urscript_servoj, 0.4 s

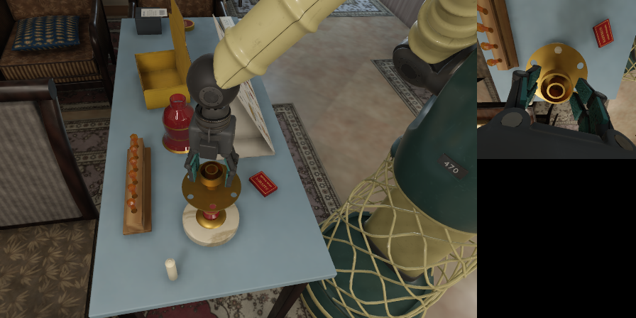R joints 150 -14 -16 118 34 -39 95, 642 -271 215, 1 1 -100, -76 65 0, 65. Torso joints 584. Base. Camera 850 91 747, -40 -52 -76, -84 53 7
servoj([2.6132, -0.2441, -0.2868, 2.0666, 0.5931, -0.6872, 1.6596])
rq_move(107)
set_torso([0.584])
set_base([0.000, 0.000, 0.0000])

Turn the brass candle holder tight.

servoj([2.6272, -0.1916, -0.2470, 2.0672, 0.5020, -0.6568, 1.6233])
rq_move(105)
set_torso([0.585])
